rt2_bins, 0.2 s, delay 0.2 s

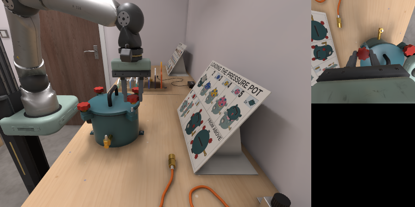R 544 -259 194, -1 0 -100, -99 -10 1, 36. Base. Camera 619 -741 396, 0 91 -42, 100 1 1

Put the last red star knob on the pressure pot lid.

0 128 128 128 127 128 129 255 128 128 128
